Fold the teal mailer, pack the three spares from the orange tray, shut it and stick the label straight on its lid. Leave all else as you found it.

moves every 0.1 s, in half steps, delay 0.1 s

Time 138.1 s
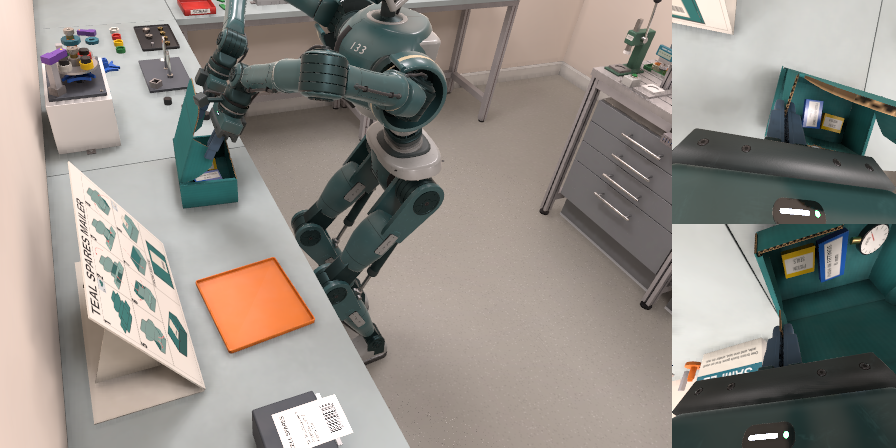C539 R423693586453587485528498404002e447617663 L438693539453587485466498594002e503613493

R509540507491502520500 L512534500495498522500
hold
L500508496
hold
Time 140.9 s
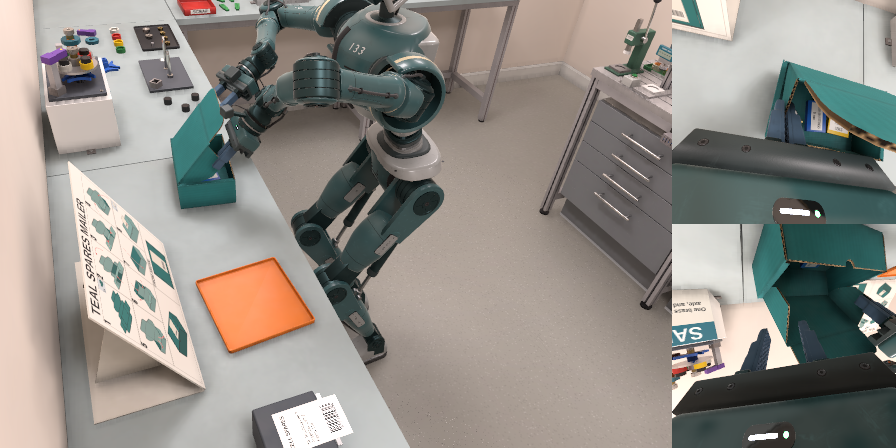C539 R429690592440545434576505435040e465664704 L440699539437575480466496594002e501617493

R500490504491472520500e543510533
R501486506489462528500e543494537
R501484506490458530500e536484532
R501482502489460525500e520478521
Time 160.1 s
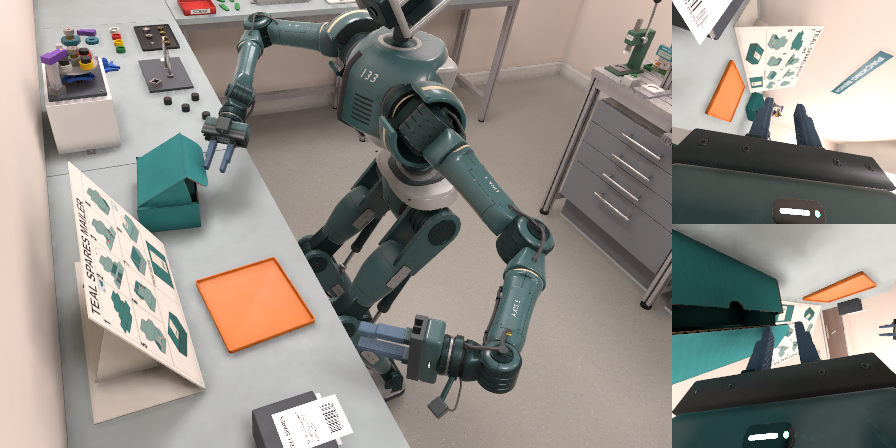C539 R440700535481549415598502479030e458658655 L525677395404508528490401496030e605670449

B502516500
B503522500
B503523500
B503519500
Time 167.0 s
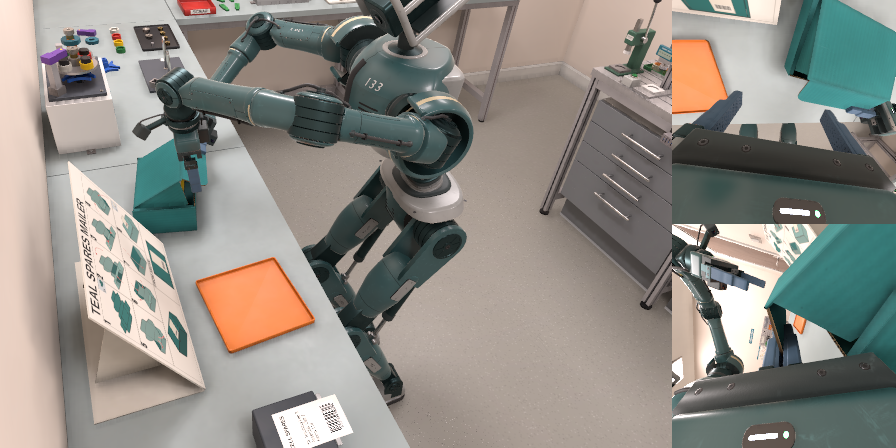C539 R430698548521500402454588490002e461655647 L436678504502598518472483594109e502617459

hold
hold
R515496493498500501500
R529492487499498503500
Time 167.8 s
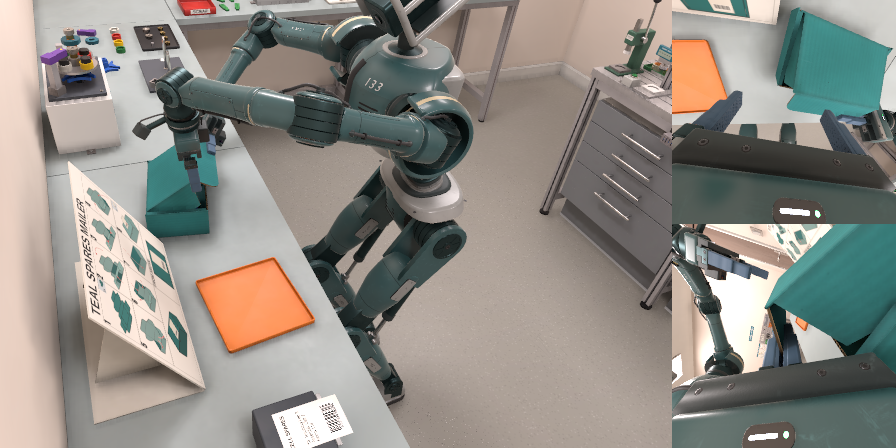C539 R438696545523500403453588489002e462654649 L436678504502598518472483594109e501617460

R538494486498496501500 L426522540
R538494486497496502500 L429524541
R537492485497496502500 L436530536
R533490485497496502500 L441538531
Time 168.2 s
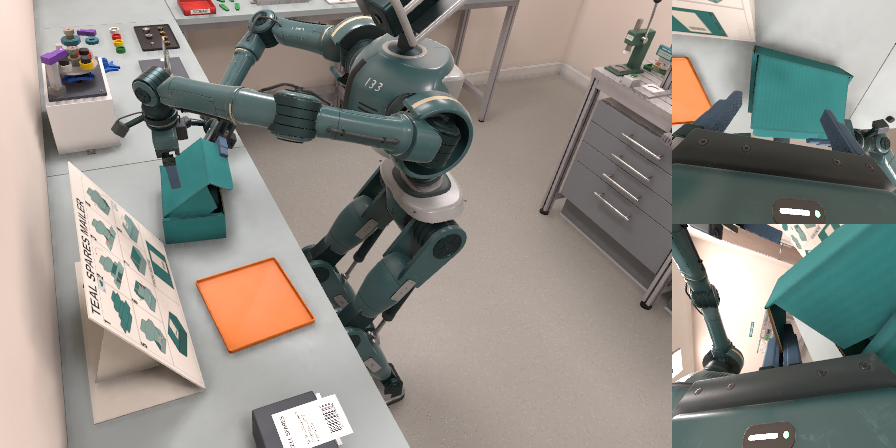C539 R446695542526500403453587487002e462654650 L422683512502598518472483594109e491625475

R520492490 L454552525
R509496495498498501500 L467570520
L483580510
L493586504
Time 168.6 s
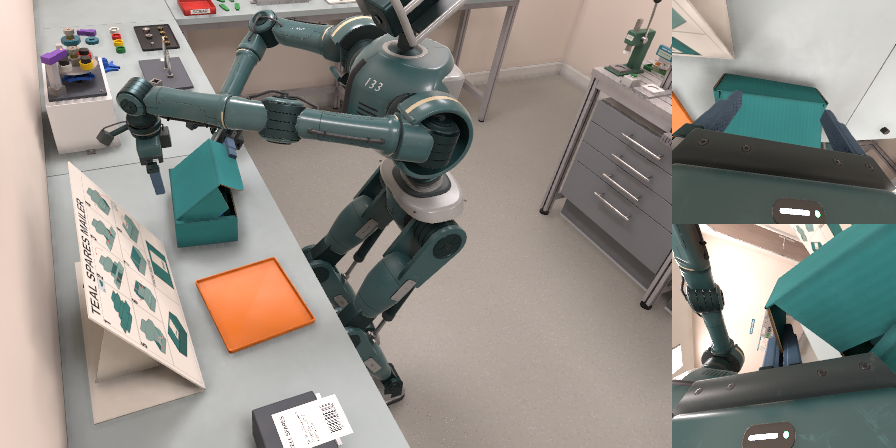C539 R451694540528500404452587486002e463654650 L412694517502598519471483594109e485640495

L497586499
L501584502e502560534
L501558502e502544531
L501526502e503520517
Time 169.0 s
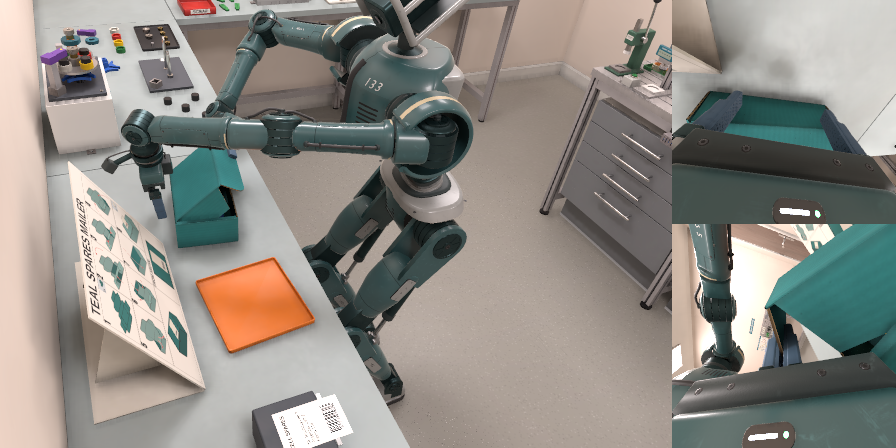C539 R451694540528500404452587486002e462654650 L412714518503598518471483594109e485654502

Le500504504
hold
hold
hold
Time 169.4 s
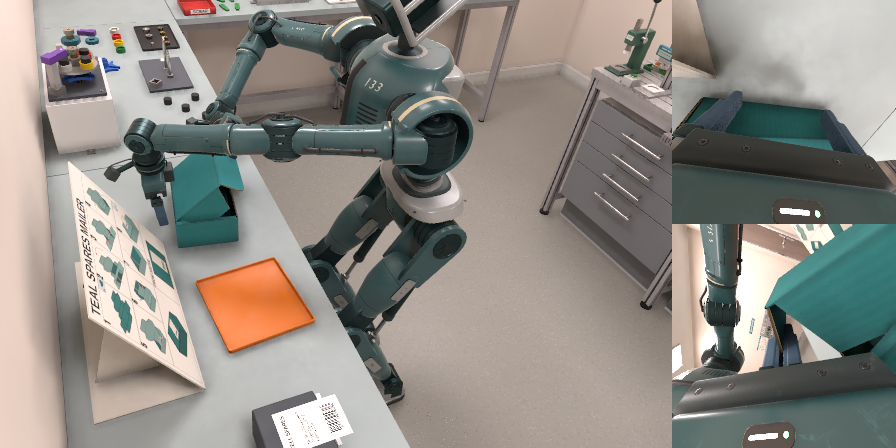C539 R451694540528500404452587486002e462654650 L411716518502598518471483594109e485655503

hold
R500500500502500492510 L505500501e497482448
R500500500504500484507 L518500503
R500502500505500481500 L524500502
R500502500505500478506 L524500504
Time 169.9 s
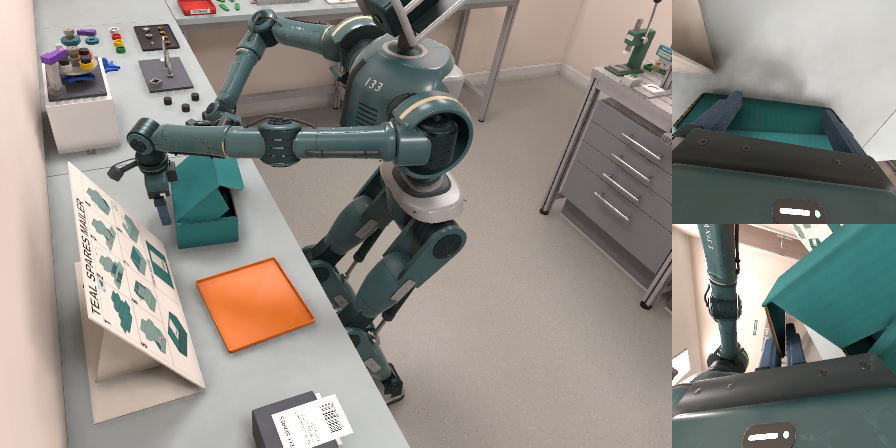C539 R451694539528500404461591488008e462654650 L414716518502598518471483594109e485650489

R498504501509500472500
R500506500510500466510
R500506500511500463500
R503506501511500463508
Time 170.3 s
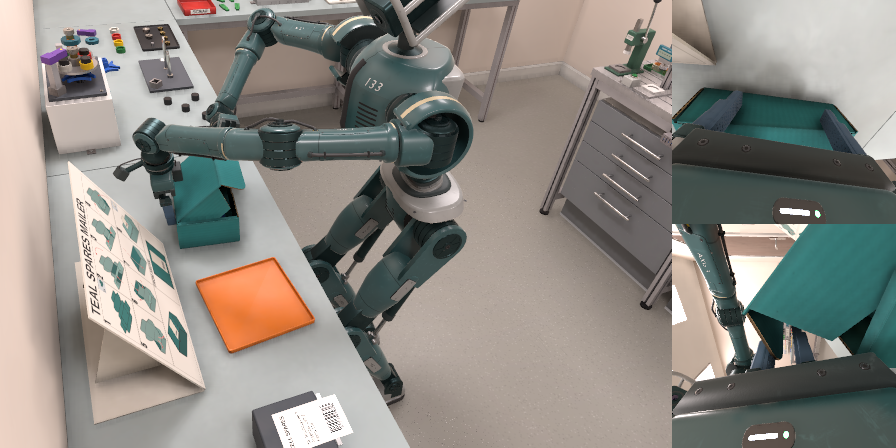C539 R451695540528500404480598494022e462653649 L416716519502598518471483594109e485649486

R503508501512500465500
R503508501510500466508
R503508501509500464500
R503506501511500463500
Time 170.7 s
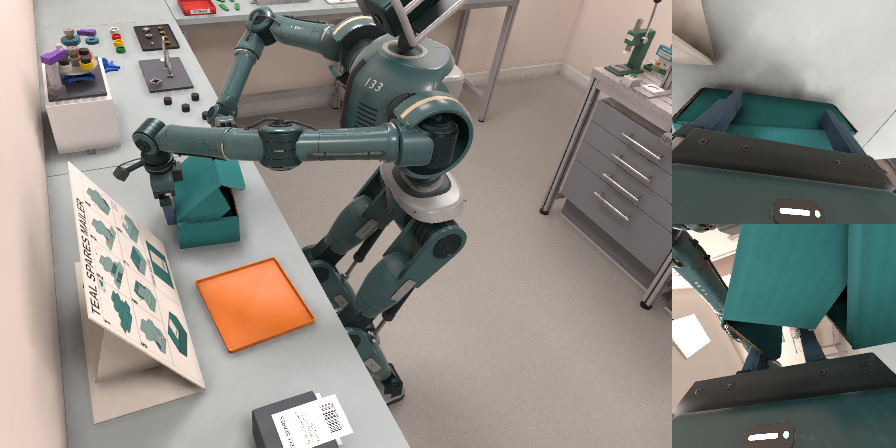C539 R452696540528500404507600502039e461652648 L416716519502598518471483594109e485649487

R504504502512500465500
R504504502510500466500
R503506501509500464500
R500508500511500463500
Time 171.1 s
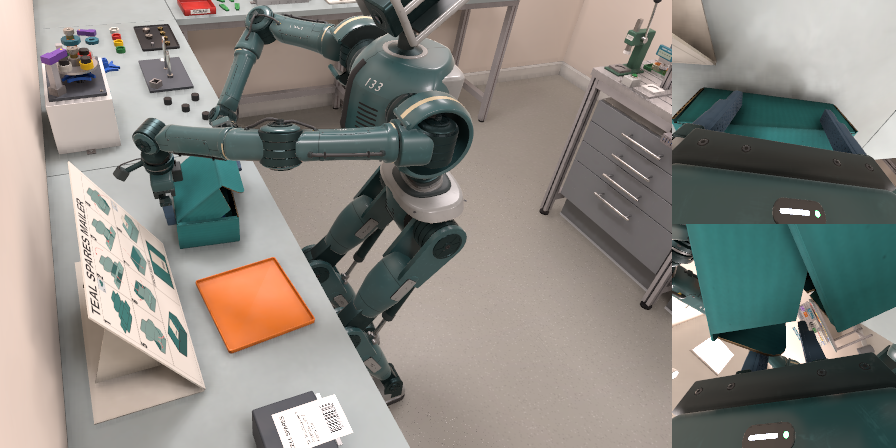C539 R452697540527500404533594509039e460651647 L416716519502598518471483594109e485649487

R499506498511498463500
R496506498511498463500
R495508499512500465500
R495510499510500466500e492492486
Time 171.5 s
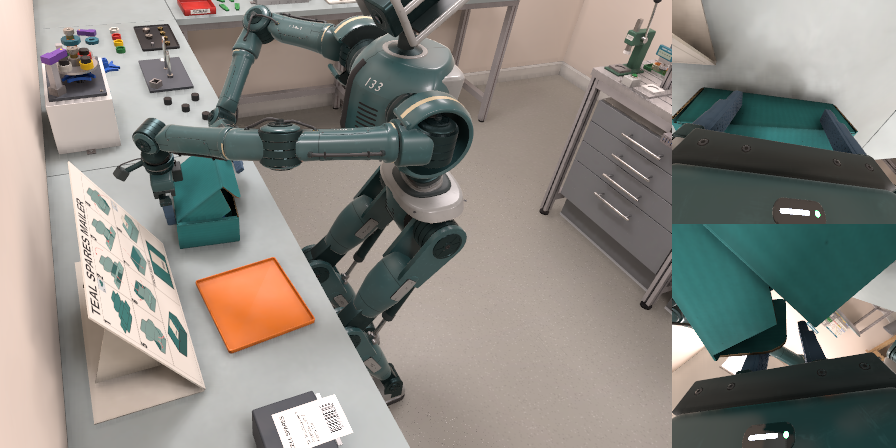C539 R452699540528500404557580517038e459650645 L416716519502598518471483594109e485649487

R495514499511500463500e490492483
R495520499511500463500
R505530501511500463500
R511532503509500469500e500520496
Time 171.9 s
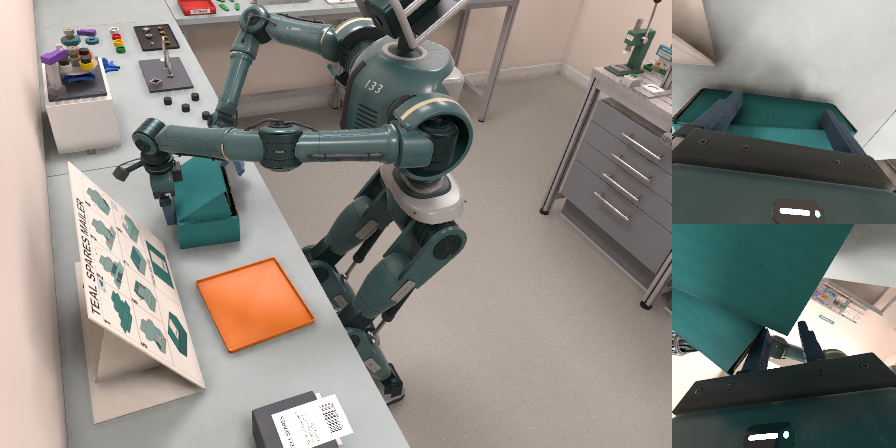C539 R452703540528500404578558523038e457649641 L416716519501598518471483594109e485649486

R505522501506500482500
hold
hold
R498500501
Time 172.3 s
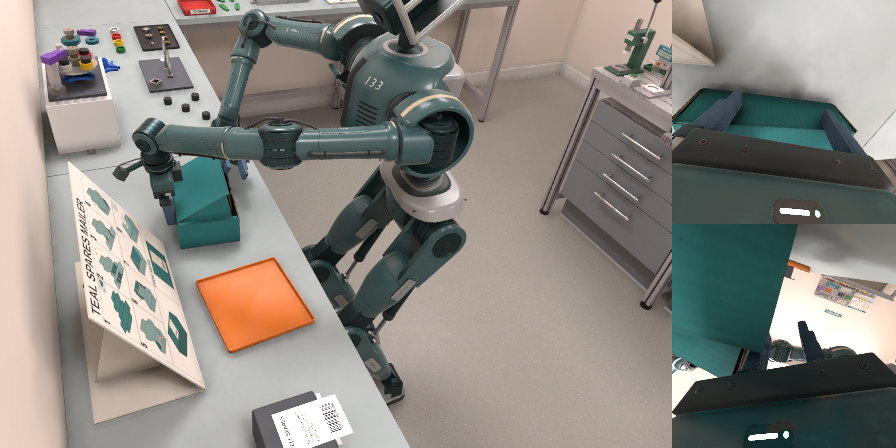C539 R453705540528500404582551524038e457651641 L416716519501598518471483594109e485648487

hold
hold
R497500499500500500503
L500484500500502500460
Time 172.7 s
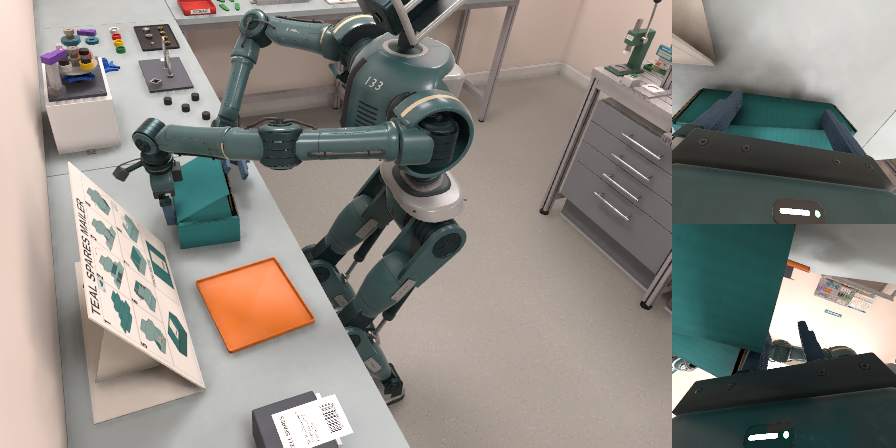C539 R454705540528500404582551524038e457651642 L416716519501598518471483594109e485648487

L492448498500502500460
L496420498496502500460
L520418498488500503460
L547428500484498505464
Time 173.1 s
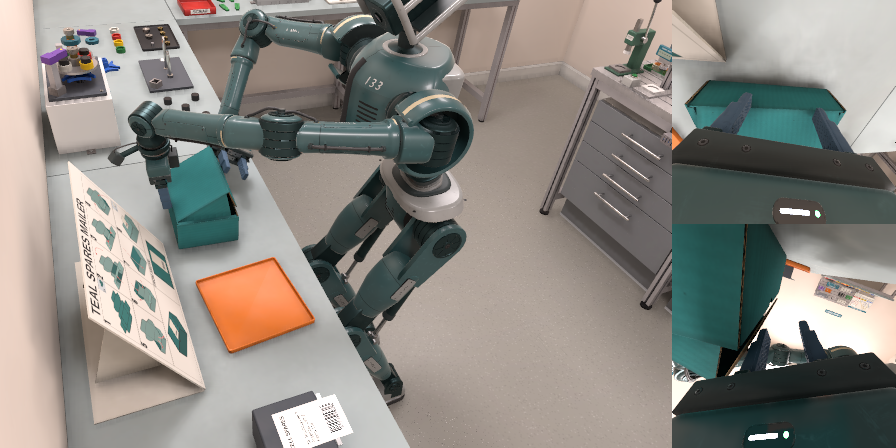C539 R453705540528500404583551524041e457651641 L415704518501599516472485595081e485643487

L566446498483498506500
L578468502483500506500
L585494509484500505500
L573512512488498503500
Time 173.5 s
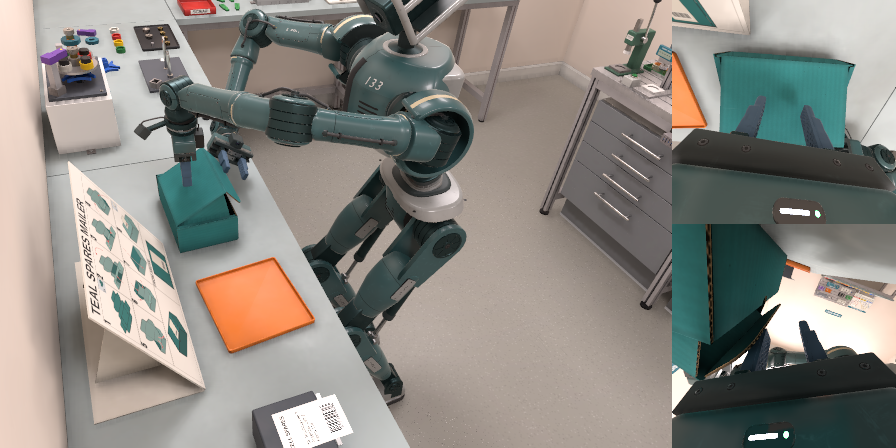C539 R453705540528500404582551524041e457651641 L430694519496600503471496596050e491627474

L545520508
R500500500 L521522504
R503500501 L514526503
R508498502 L511526503499500498500
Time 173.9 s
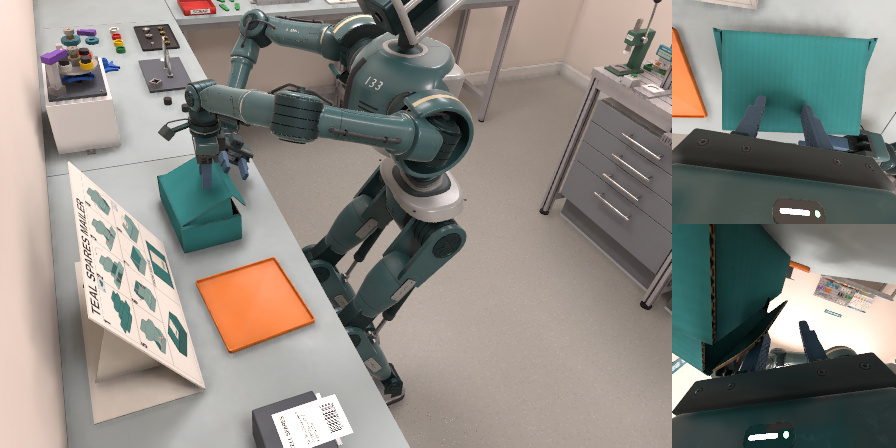C539 R453705540528500404582551524041e457651641 L439697521495600499470499595050e493623471

R516496504 L508522502
R522492510 L505522501
R524490516 L505522501
R523488523 L505524501
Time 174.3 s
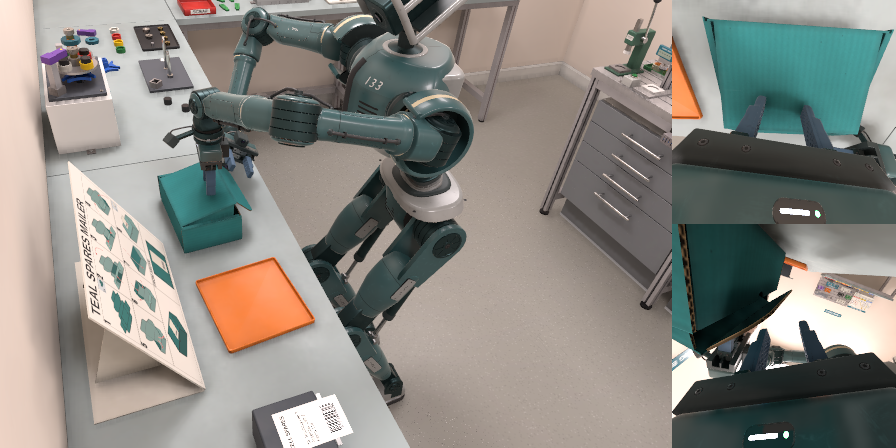C539 R458704542528500404582551524041e459650645 L440703522495600499470500595050e492625471

R519486528 L505526501
R510488524 L504528500
R504494511 L503528501e497508507
R502500503 L502526499
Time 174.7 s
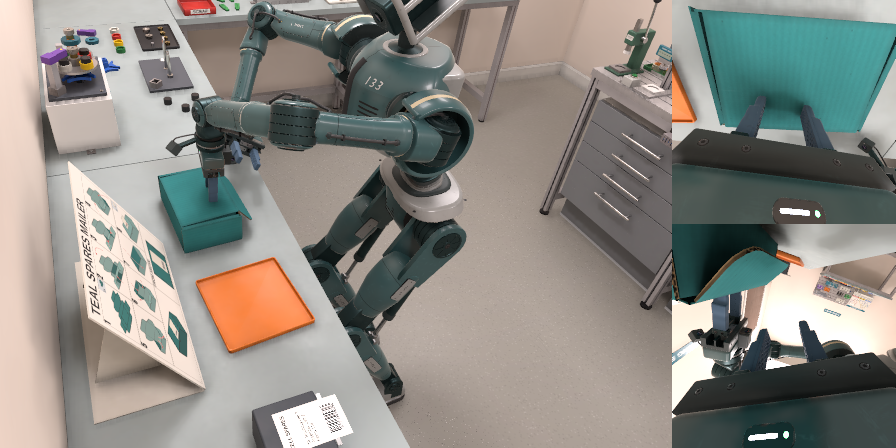C539 R460702547528500404582551524041e462648650 L441707522495600499470500595049e492627471

L502522499
hold
hold
R497500499
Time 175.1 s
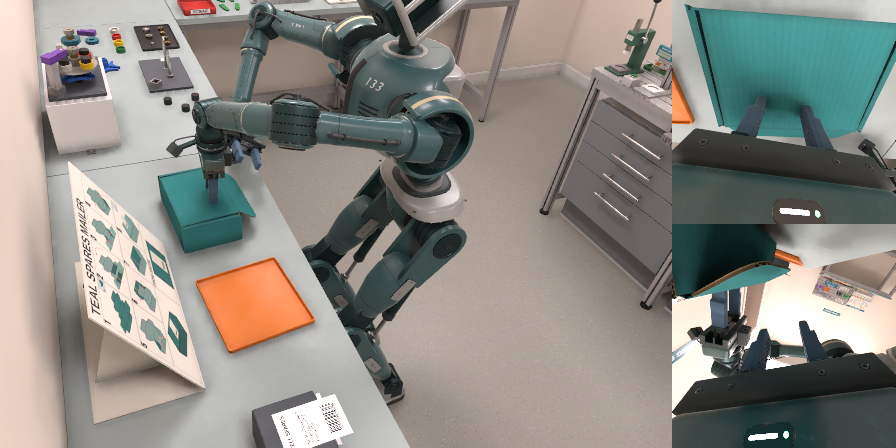C539 R461702547528500404582551524041e462649650 L441708522494600499470499595049e492627471

hold
hold
hold
hold
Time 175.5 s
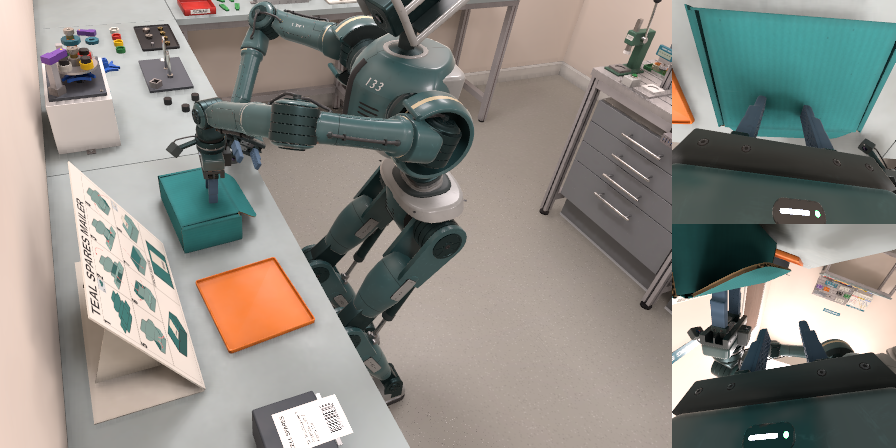C539 R461702547528500404582551524041e462649650 L441708522495600499470499595049e492627471

hold
R496502498
hold
hold
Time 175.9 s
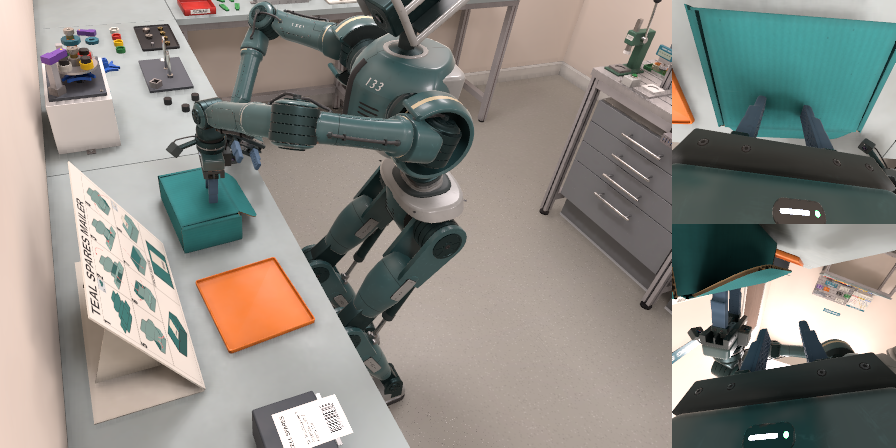C539 R460702547528500404582551524041e462649650 L441708522495600499470499595049e492627471

R498500501
hold
R493498516499500503504
R485492549497500507500
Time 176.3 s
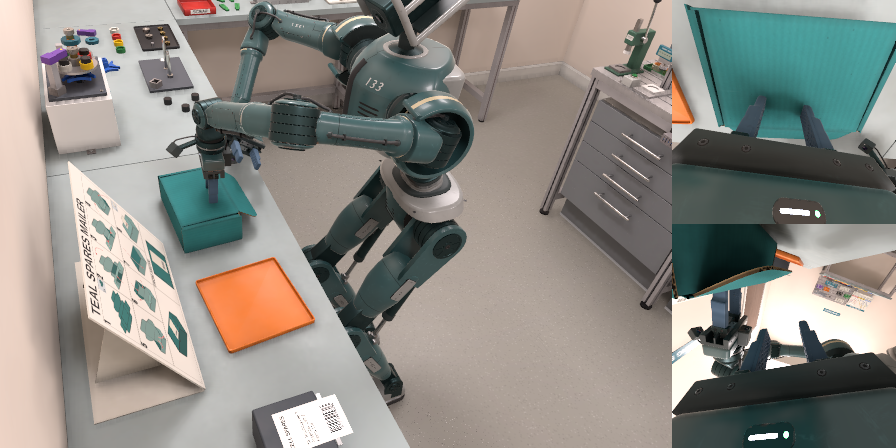C539 R460702548528500404582552524045e462648651 L441708522495600500470499595049e492627471

R480488563493500516500e538500547
R483490550486496534500e533510539
R485494530481494546500 L501508497
R484494519481494549500 L498486497
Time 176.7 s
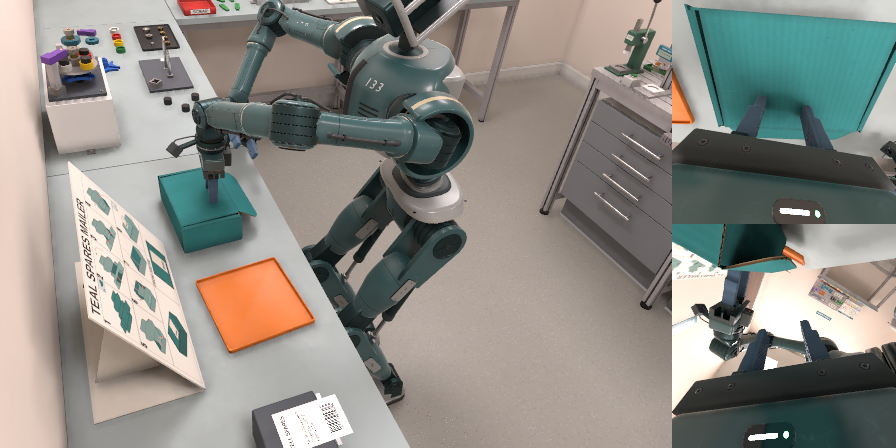C539 R457699559530498405570568521045e468649658 L441708522495600499470499595049e492627471

R481494511481494549500 L492464495
R479494503479494550500 L484446493
R476496498480494552500 L479448492502500499500
R475498494480496552500e483504480 L475456494510502497500
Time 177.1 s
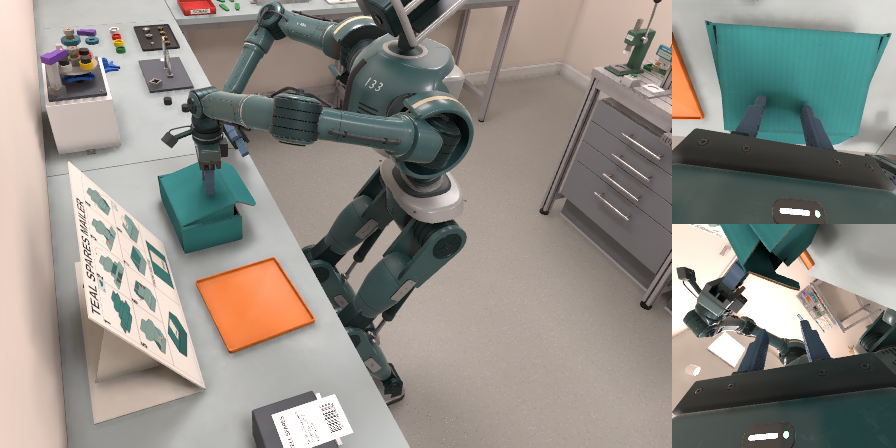C539 R453698561535496407539591511045e468651658 L439700521495600499470500595050e493624471

R476498491479496550500e482502478 L474464495514502496540
R476498491481494549500 L470470497517500494540
R477500493481494549500 L469472500519500493540
R475500494481496549500 L468474501519500493540
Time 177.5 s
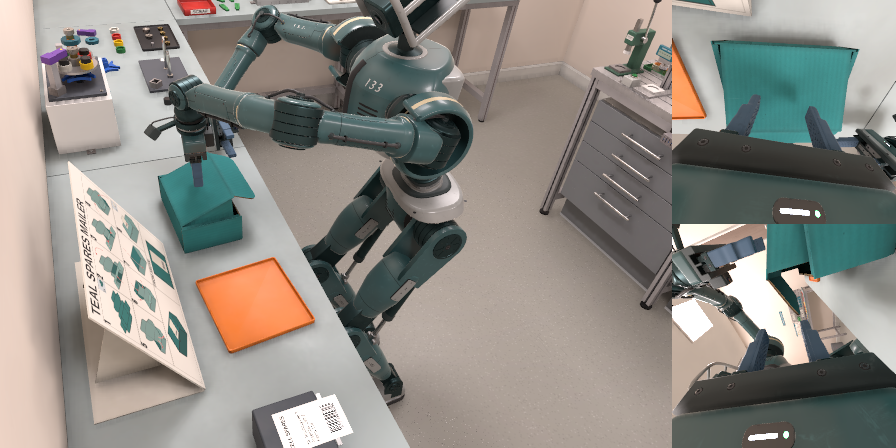C539 R447698559541497409497600495045e464653652 L432691520500599512471489595073e493626470

R476500491479496550500e484504477 L474480499516500495537
R476498491480494552500e482494474 L487490498
R480498494485496542500e484496477
R489500497494498520500e494494490
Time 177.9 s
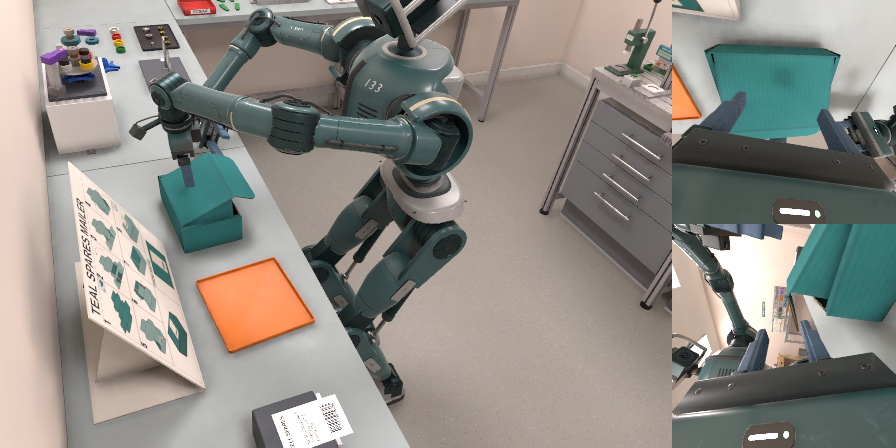C539 R442697557545500411465592482045e461653648 L429688519502598519471483594104e492628471

R498502501498500504500
hold
hold
hold
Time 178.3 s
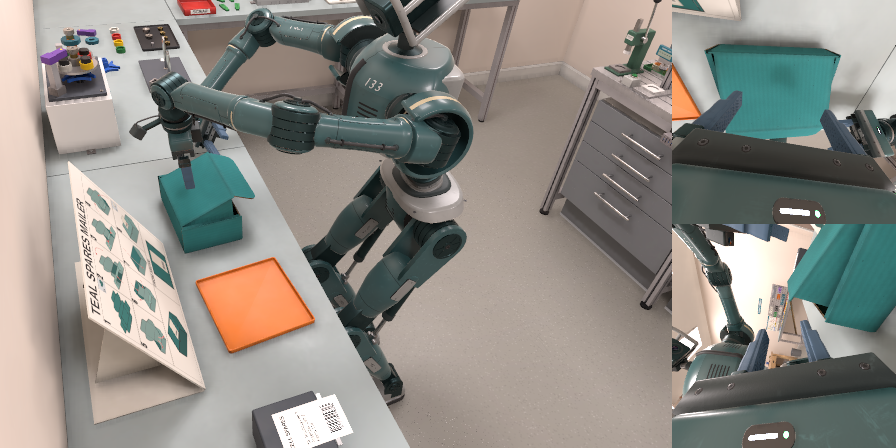C539 R441697557545500411461590480045e460652647 L429688519502598519471483594110e492628470

hold
hold
R502500499
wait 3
R515518491500500500485
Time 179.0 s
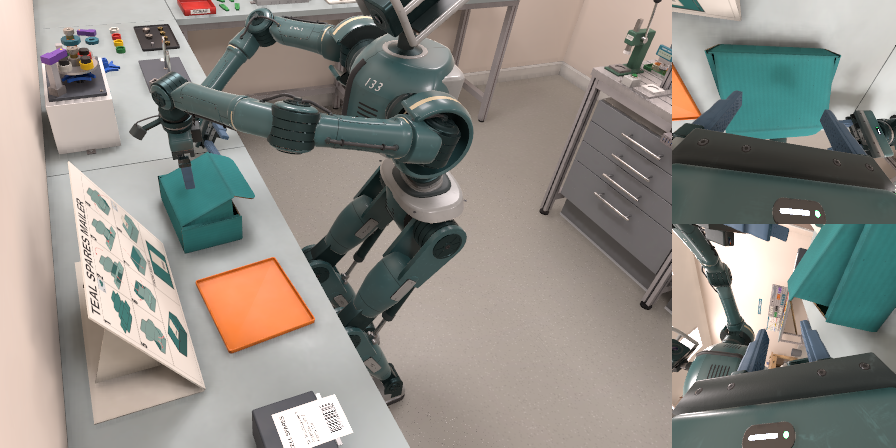C539 R442697557545500411461590480045e460652647 L429688519502598519471483594110e492628470

R529534478502500499500
R531526463502500496500
R529510452
R528502446501500497500
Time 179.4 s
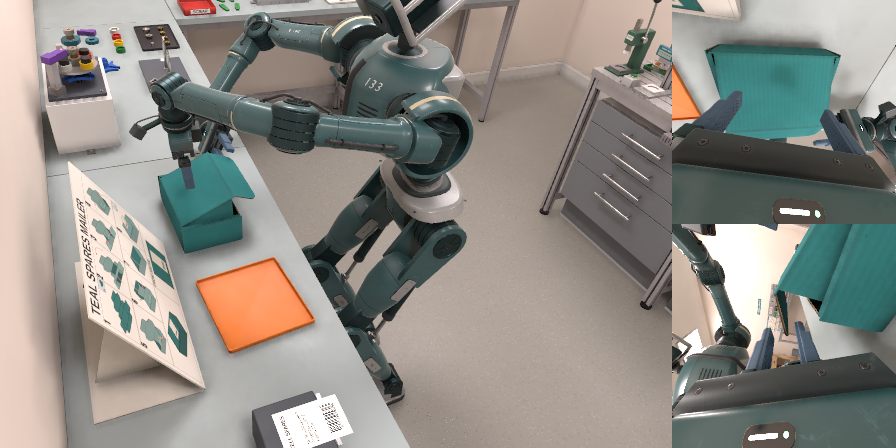C539 R448702550545500411463591481030e459655645 L429688519502598519471483594110e492628470

R527500449502500496500
R516500469
hold
R500500500
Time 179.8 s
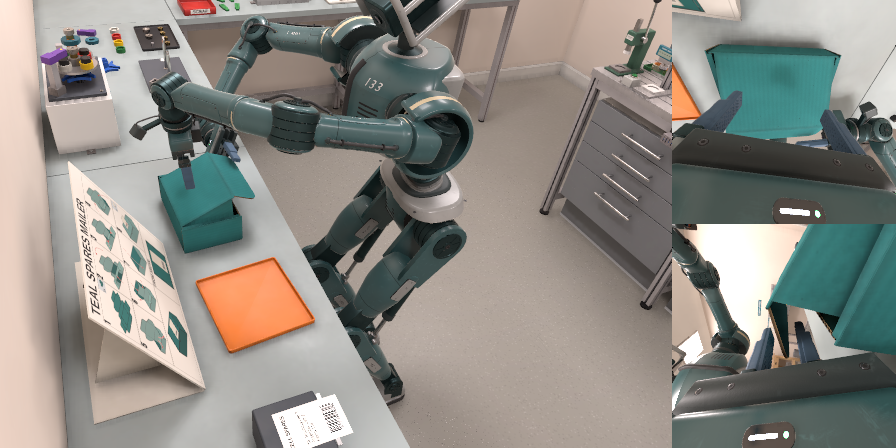C539 R452702543545500411464592482030e458656642 L429688519502598519471483594110e492628470

R500500500500500500470
hold
hold
hold
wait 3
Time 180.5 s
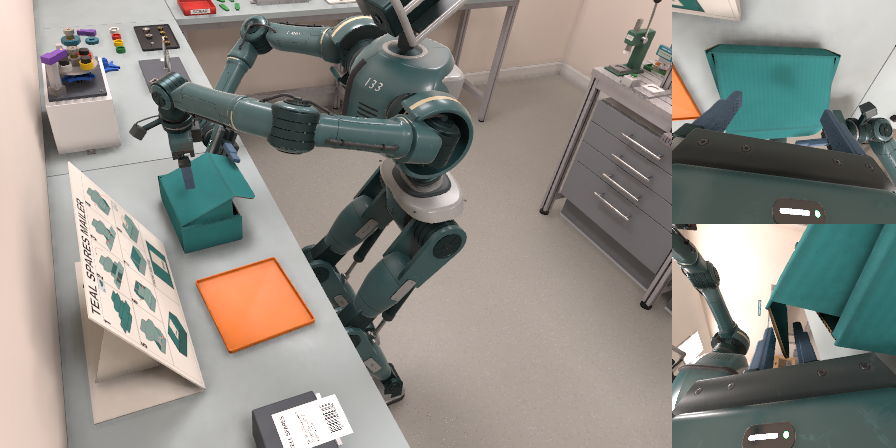C539 R452702542545500411464592482021e458656642 L429688519502598519471483594110e492628470

hold
hold
hold
hold
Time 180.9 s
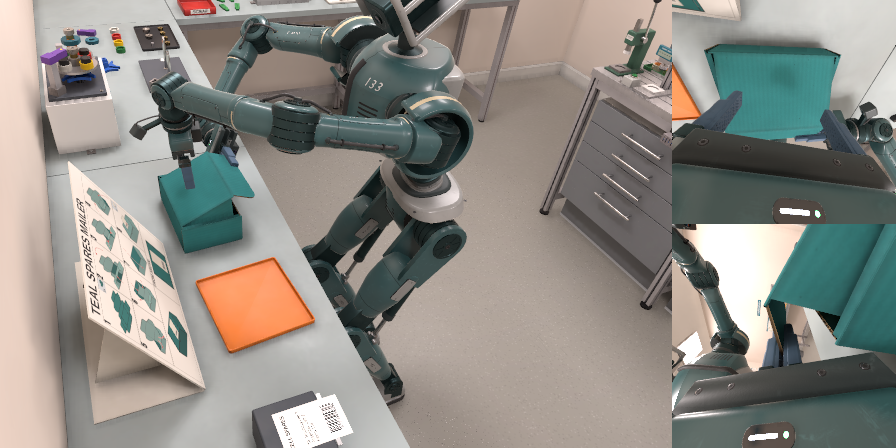C539 R452702542545501411464592482002e458656642 L429688519502598519471483594110e492628470

hold
R502486499502504492500
R502472496505508485500 L496500500
R503468493505512485500 L474500499
R505470492503516489500 L449500496
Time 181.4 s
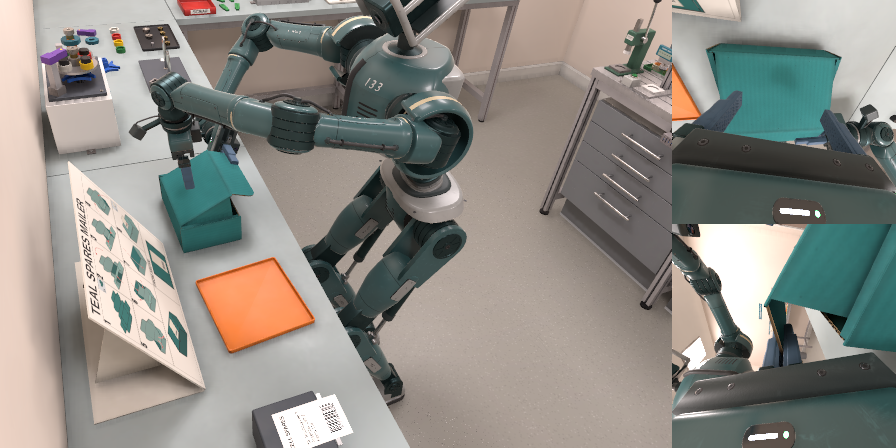C539 R452699542543501410468594486002e459654644 L428688519502598519471483594110e492628471

R505478492499518498500 L437506496
R501484495495514510500 L440512497500502500500
R497492495491510517500 L452528498
R495496496491508520500 L466546497
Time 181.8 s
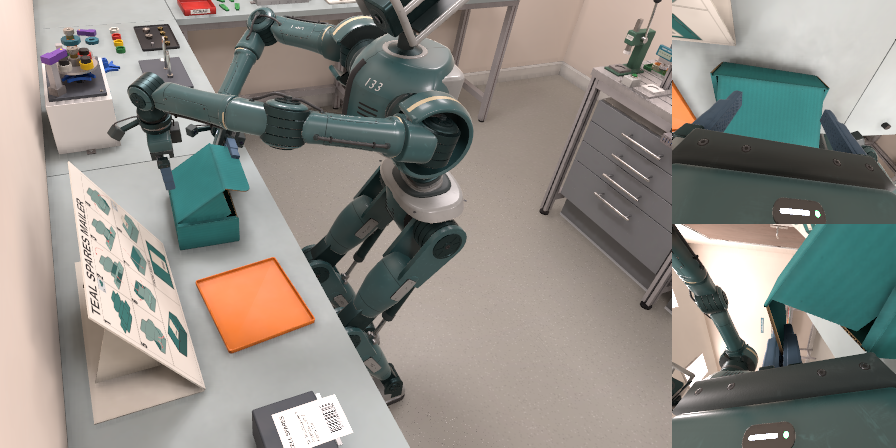C539 R453695541532501405468594490002e462653649 L417690518502598519471483594110e487635484

R493496497492504521500 L480558498
R492498495494502520500 L493560500
R493500497497502514500 L498562501
L499562498
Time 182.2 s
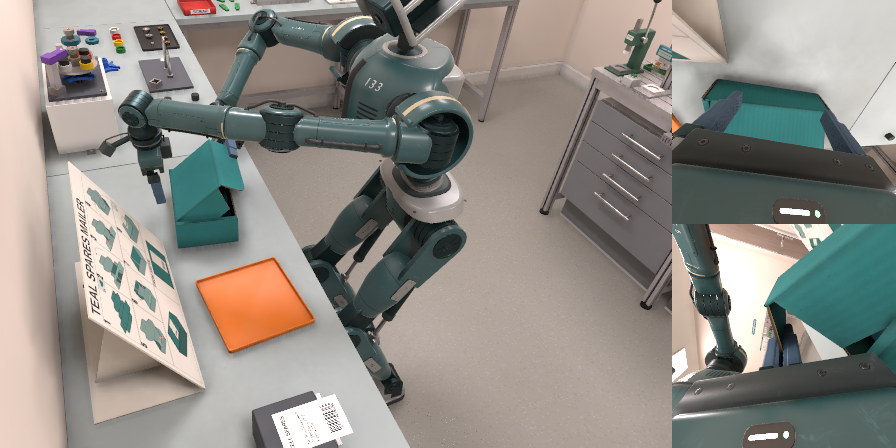C539 R451694540528501404454588487002e462654650 L412701518502598519471483594110e485644494

R500498500498500501500 L500562500
L498558501
L501536502
hold
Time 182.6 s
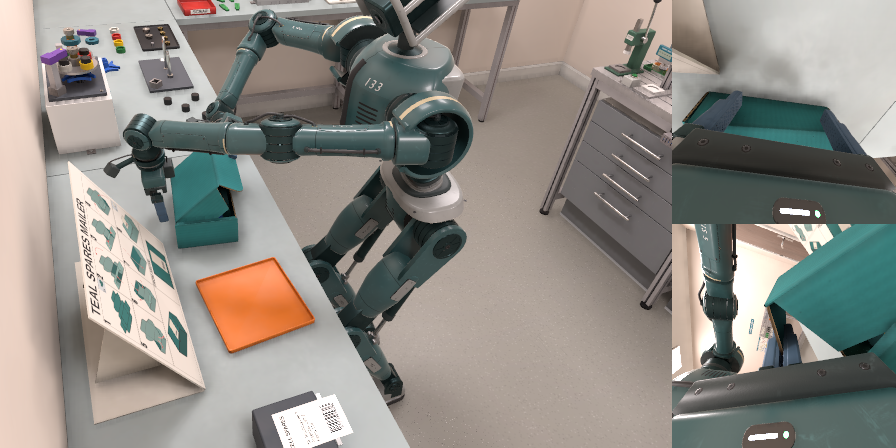C539 R451694539527501404452587487002e463654650 L412716518502598518471483594110e485653498

R501498502497500502500 L499498498
hold
R500500500
hold
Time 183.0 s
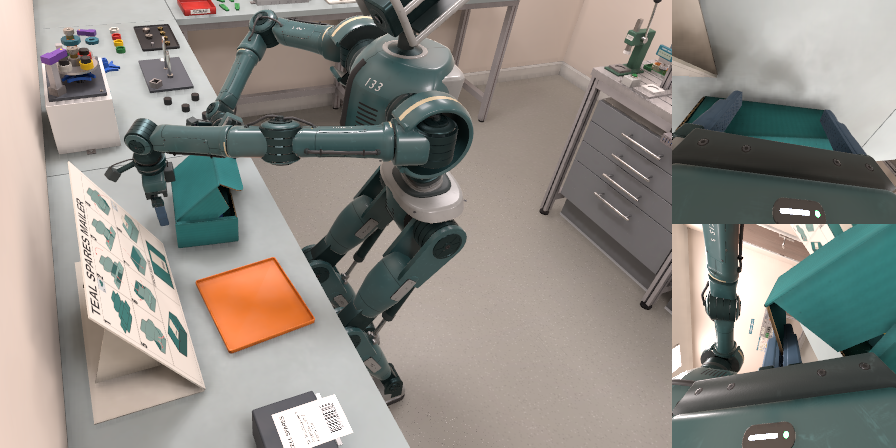C539 R451694540528500404452586486002e463654650 L412716517502598518471483594110e485653497

hold
hold
R500500500503500486510 L511500503
R500502500506500475507e494488494 L526500508
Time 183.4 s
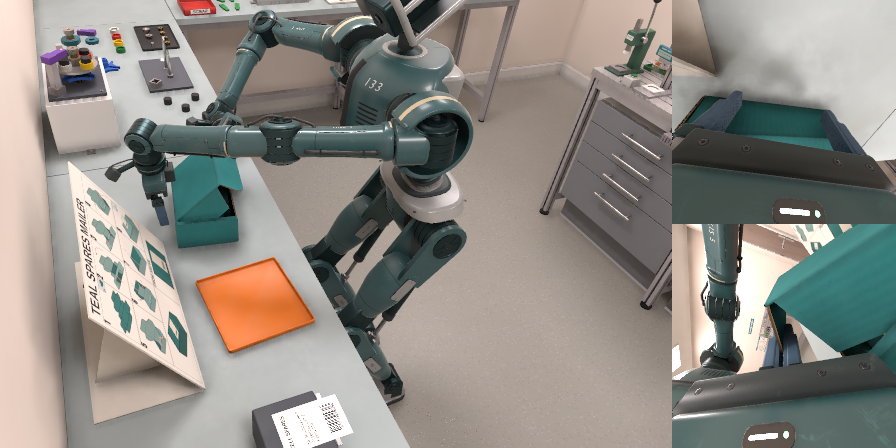C539 R451694540528500404455588487006e462654650 L413716518502598518471483594110e485652494

R500502500508500470507 L527500502
R500504500510500466500 L514500501
R500506500511500463514 L504500502
R500506500509500464500
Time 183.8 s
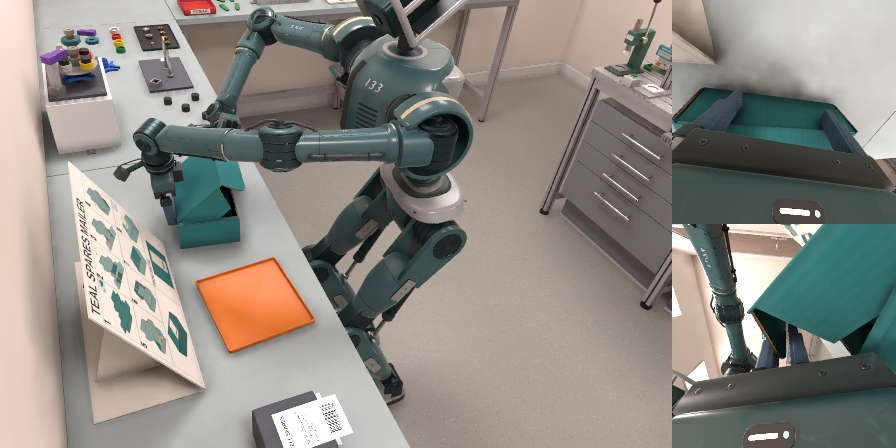C539 R451695540528500404478597494022e461652649 L416716519502598518471483594110e485649486

R503506501509500464508
R503508501511500463500
R503508501511500463508
R503508501510500466500
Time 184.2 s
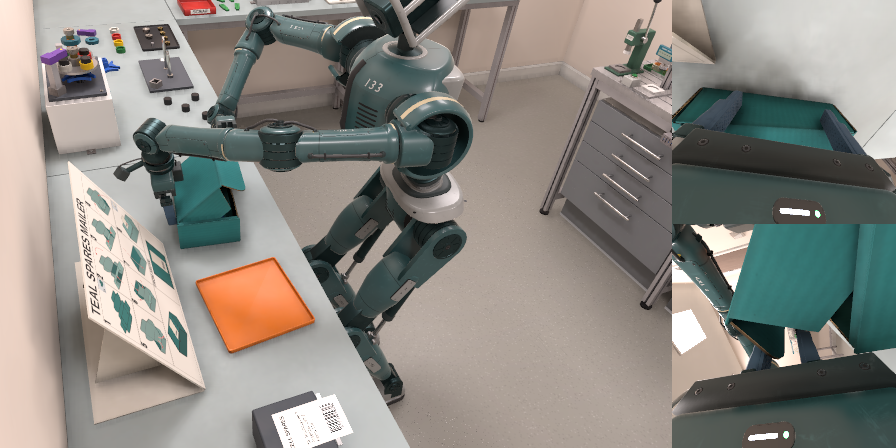C539 R451696540527500404502600500035e461651648 L416716519502598518471483594110e485649486

R505506501510498466500
R505504501511498463500
R503504501511500463500
R503504501511500463500
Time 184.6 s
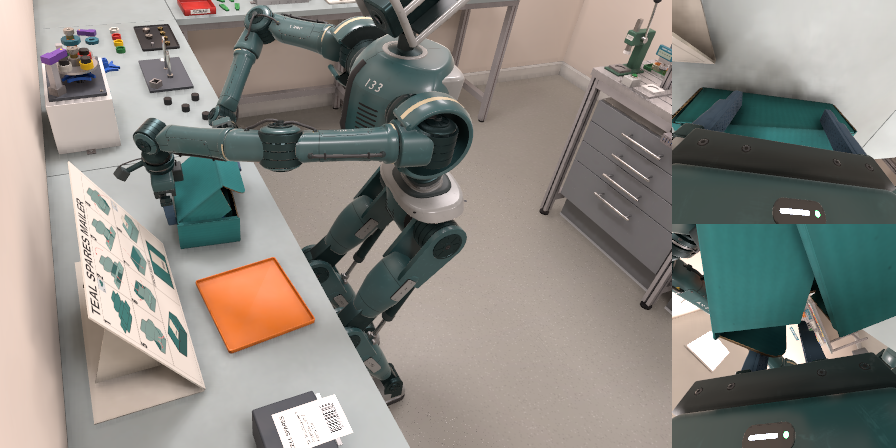C539 R452697540528500404529595508039e460650647 L416716519502598518471483594110e485649486

R500506500512500465500
R497506499510500466500
R496508498509500464500
R496508498511500463500
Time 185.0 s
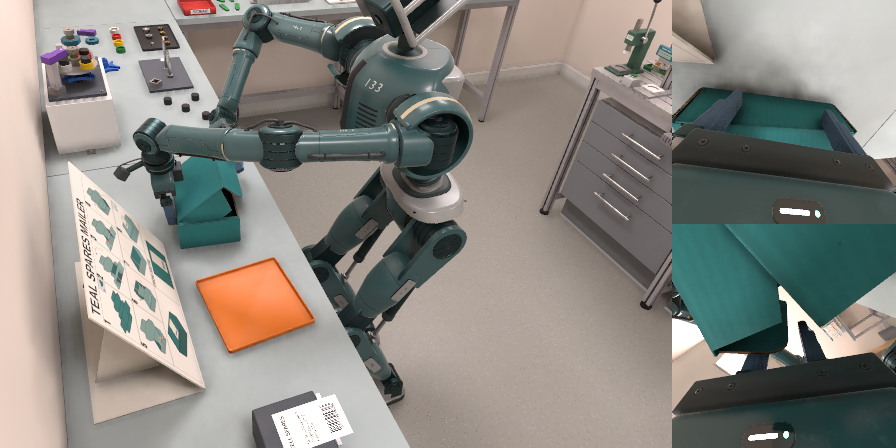C539 R452698540528500404553584515039e459649645 L416716519502598518471483594110e485649486

R495510499511500463500 L498504497494502506500
R492514498512500465500 L498512492487502517500
R497522499512500465500 L498516492482500525500e507466465
R508532502511500463500e497522490 L494516494482500527500
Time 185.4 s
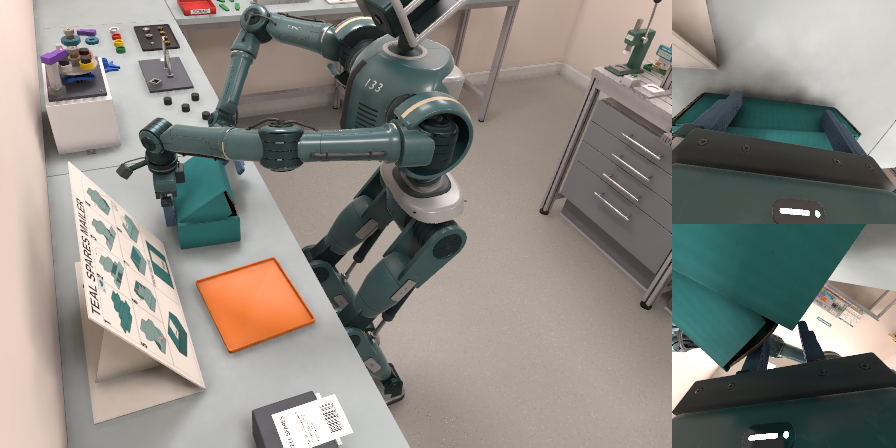C539 R452701540528500404575563522038e457649642 L415717518490599510472487595110e486645481

R509532504509500472500e500524496 L492518495480502526500
R504518502503500486500 L491524496479500524500
L492524498480500521500
R498500501 L495516499483502518500
